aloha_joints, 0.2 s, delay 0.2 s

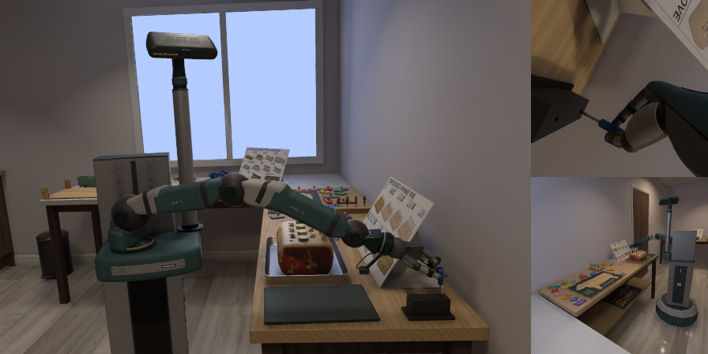R joints -67 71 45 -8 -76, 432 803 113, 82 43 -38, -47 88 0, 2, tips 15 33 125, 16 57 126, 7 44 69. Torso joints 605. Base. Camera 1243 186 559, -96 19 -19, 20 98 -3
[-1.170, 1.232, 0.787, -0.144, -1.330, 0.02, 0.015, 0.033, 0.125, 0.016, 0.057, 0.126, 0.007, 0.044, 0.069, 0.605, 0.000, 0.000, 0.000]

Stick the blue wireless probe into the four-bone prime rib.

[-1.171, 1.193, 0.798, -0.116, -1.330, 0.00, 0.016, 0.041, 0.122, 0.017, 0.049, 0.123, 0.007, 0.044, 0.066, 0.605, 0.000, 0.000, 0.000]
